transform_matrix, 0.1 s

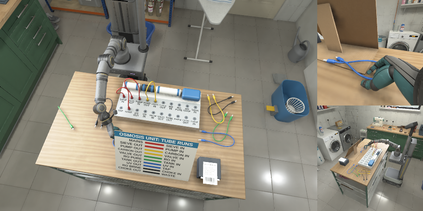R 722 161 12, 1 69 -72, 100 -2 0, 12, tips 13 22 105, 13 56 106, 6 36 62. Base. Camera 1071 419 1191, -45 -4 -89, -14 99 2
matrix: 0.010 1.000 0.013 0.722 0.720 -0.016 0.694 0.161 0.694 0.002 -0.720 0.012; gripper: 0.012; thumb: 0.013 0.022 0.105; index: 0.013 0.056 0.106; middle: 0.006 0.036 0.062
base: 0.000 0.000 0.000

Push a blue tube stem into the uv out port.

matrix: 0.011 1.000 0.012 0.722 0.720 -0.016 0.693 0.161 0.693 0.001 -0.720 0.010; gripper: 0.004; thumb: 0.012 0.026 0.105; index: 0.013 0.048 0.106
